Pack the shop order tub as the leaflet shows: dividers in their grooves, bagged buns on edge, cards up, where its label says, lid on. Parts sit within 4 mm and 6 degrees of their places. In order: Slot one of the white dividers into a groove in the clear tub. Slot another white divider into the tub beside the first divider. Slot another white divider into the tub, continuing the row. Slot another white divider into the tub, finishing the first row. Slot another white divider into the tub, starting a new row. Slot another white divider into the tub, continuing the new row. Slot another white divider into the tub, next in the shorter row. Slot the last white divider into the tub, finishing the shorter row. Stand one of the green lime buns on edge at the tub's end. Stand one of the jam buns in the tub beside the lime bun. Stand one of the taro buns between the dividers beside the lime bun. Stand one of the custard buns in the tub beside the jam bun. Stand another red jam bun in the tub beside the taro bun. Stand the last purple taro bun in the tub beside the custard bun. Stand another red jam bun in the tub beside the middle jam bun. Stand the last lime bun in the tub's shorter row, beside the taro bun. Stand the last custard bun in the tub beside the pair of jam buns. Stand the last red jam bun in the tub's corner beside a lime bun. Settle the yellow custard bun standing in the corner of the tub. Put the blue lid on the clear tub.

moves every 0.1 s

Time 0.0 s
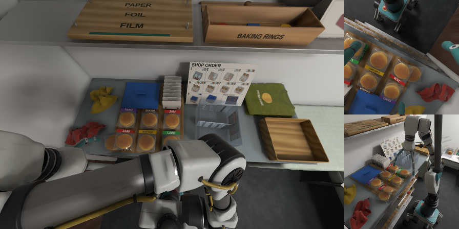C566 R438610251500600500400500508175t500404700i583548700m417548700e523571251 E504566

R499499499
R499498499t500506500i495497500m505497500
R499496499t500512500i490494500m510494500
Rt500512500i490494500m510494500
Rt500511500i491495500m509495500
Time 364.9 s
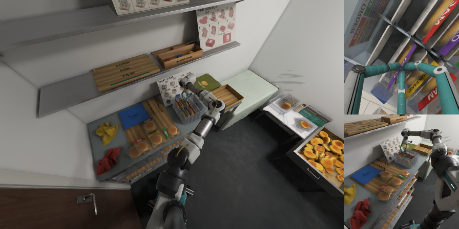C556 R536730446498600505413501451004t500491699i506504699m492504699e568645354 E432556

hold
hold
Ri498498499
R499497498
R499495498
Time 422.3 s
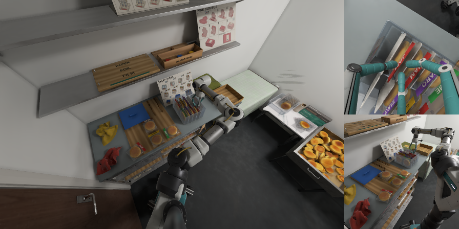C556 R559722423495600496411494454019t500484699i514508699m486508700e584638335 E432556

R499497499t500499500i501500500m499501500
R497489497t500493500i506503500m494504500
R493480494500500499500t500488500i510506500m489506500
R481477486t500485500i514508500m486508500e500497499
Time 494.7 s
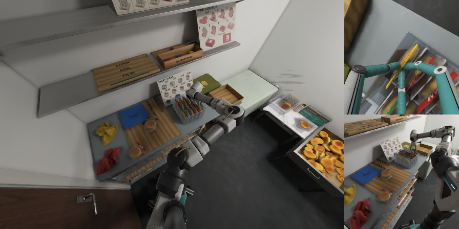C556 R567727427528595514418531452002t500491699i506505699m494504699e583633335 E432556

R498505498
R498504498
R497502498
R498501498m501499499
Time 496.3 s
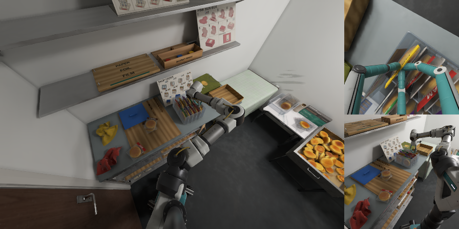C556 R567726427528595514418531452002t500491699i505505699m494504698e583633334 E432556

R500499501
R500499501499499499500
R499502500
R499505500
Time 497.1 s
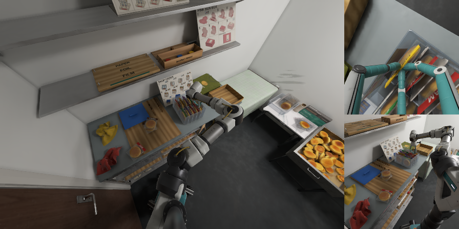C556 R567729428528595513419531450002t500491699i505505699m494504698e583634336 E432556

R498502498
R497501498
hold
hold
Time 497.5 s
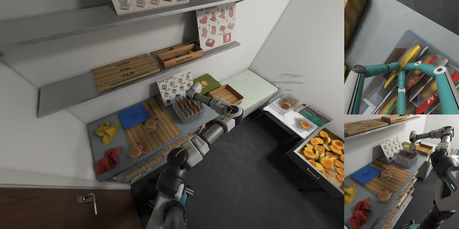C556 R567730428528595513419531450002t500491699i505505699m494504698e583634336 E432556

hold
R501499498
R502499497
R503499496
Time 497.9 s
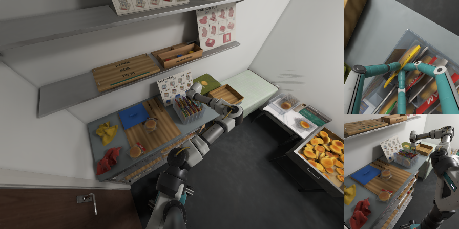C556 R567730427528595513419531450002t500491699i505505699m494504698e583634336 E432556

R503499496
hold
hold
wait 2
Rt500502499i499498499
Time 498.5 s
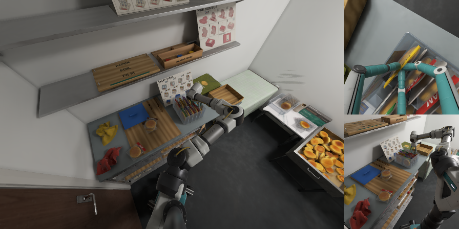C556 R568730427528595513419531450002t500491699i505505699m494504698e584634335 E432556

Rt500498500i503500500m497502501
Rt500494500i507503501m493504501
Rt500493500i509504501m492504501
hold
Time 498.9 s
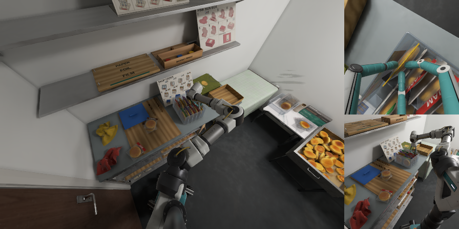C556 R568730427528595513419531450015t500486699i511507699m488507699e584634335 E432556

hold
hold
hold
R499498499
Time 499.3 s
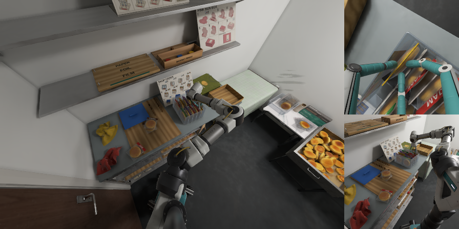C556 R568730427528595513419531450020t500484699i514508700m486508699e584634335 E432556

R499496498
R499492498
R498487498
R497483498
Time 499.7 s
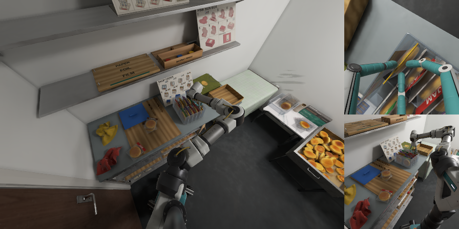C556 R568727427528595513419531450020t500484699i514508700m486508699e584633334 E432556

R496480498
R497483497
R498489498
hold
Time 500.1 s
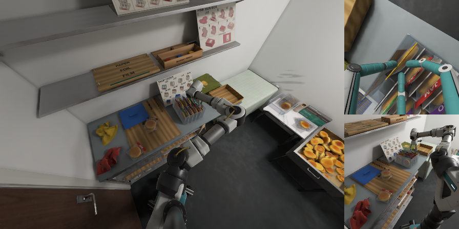C556 R567723426528595513419531450020t500484699i514508700m486508699e584632333 E432556

hold
R499498499
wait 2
R499500499501503501500
R500501498502505501500
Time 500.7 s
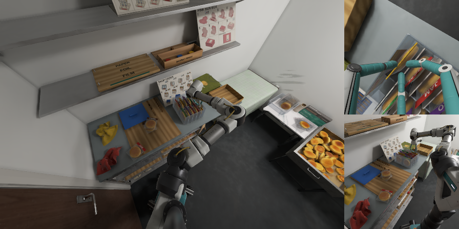C556 R567723426528595513418531451020t500484699i514508700m486508699e584632333 E432556

R501502498503508501500
R501503497504510501500
R501507498503509501500
R502512498502507501500
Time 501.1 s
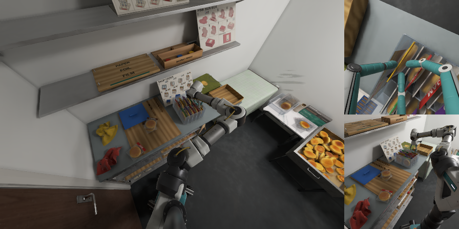C556 R567724426528595514414531461020t500484699i514508700m486508699e584632333 E432556

R502516499
R502516500e498510507
R501511500
hold
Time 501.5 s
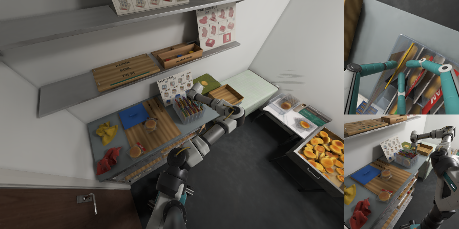C556 R568729426528595514412531464020t500484699i514508700m486508699e584634334 E432556

hold
hold
hold
Rt500504500i496497500m504498500
hold
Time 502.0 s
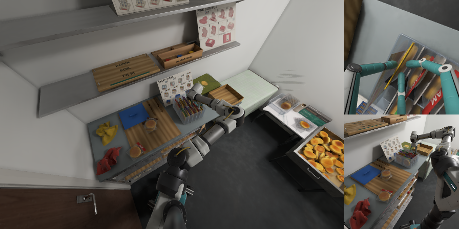C556 R568730426528595514412531464018t500485699i514508700m486508699e584634334 E432556

Rt500504500i496497500m504498500
Rt500504500i496498500m504498500
Rt500502500i496498499m504498499
Rt500502500i496498499
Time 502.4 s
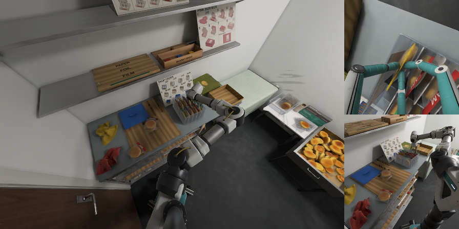C556 R568730426528595514412531464008t500490699i509505700m491505699e584634334 E432556

Rt500502499i496498499m503498499
hold
hold
hold
R499497499
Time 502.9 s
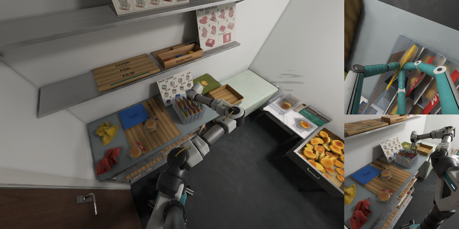C556 R568730426528595514412531464004t500490699i506504699m494504699e584634334 E432556

R499494499
R499489498
R499486498
R499486499t500502500
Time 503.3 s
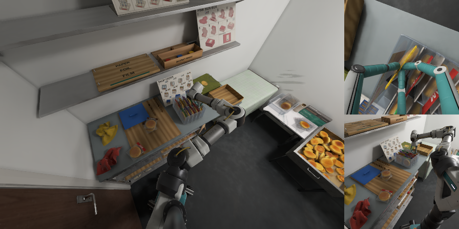C556 R568727426528595514412531464004t500490699i506504699m494504699e584634333 E432556

R498490500500499500500
R497494501499498500500m502499499
R496497501499497500500t500503499
R496498501499497499500i498498499m502498499
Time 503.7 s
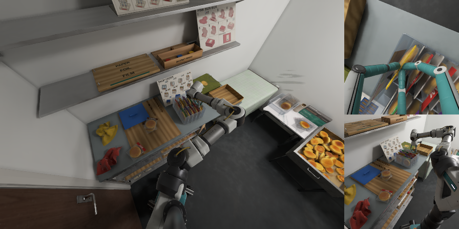C556 R567726426528595514413531461003t500491699i506504699m494504699e584633333 E432556

R496498500500497499500
R496498500
hold
R498498499500499500500
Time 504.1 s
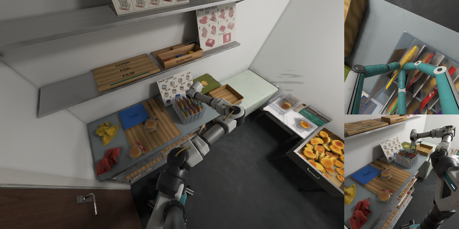C556 R567725427528595514414531459003t500491699i506504699m494504699e584633334 E432556

hold
hold
hold
hold
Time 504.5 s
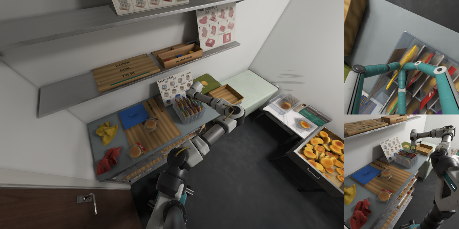C556 R567725427528595514414531459003t500491699i506504699m494504699e584633334 E432556

hold
hold
hold
hold
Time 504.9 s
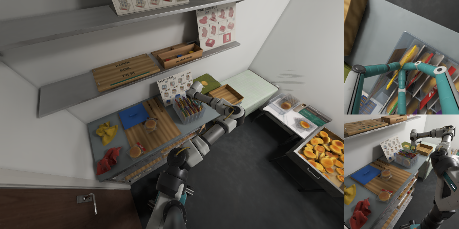C556 R567725427528595514414531459003t500491699i506504699m494504699e584633334 E432556

hold
hold
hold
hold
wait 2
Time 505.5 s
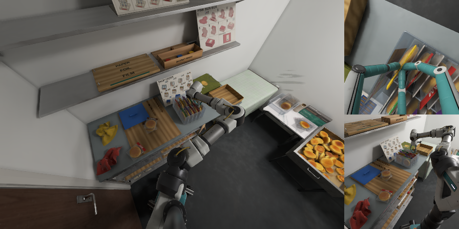C556 R567725427528595514414531459003t500491699i506504699m494504699e584633334 E432556

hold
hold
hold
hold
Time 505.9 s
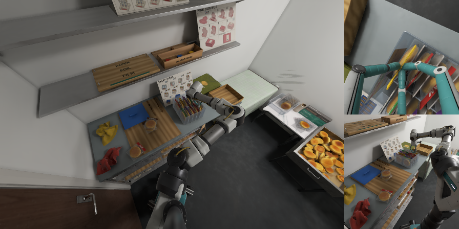C556 R567725427528595514414531459003t500491699i506504699m494504699e584633334 E432556

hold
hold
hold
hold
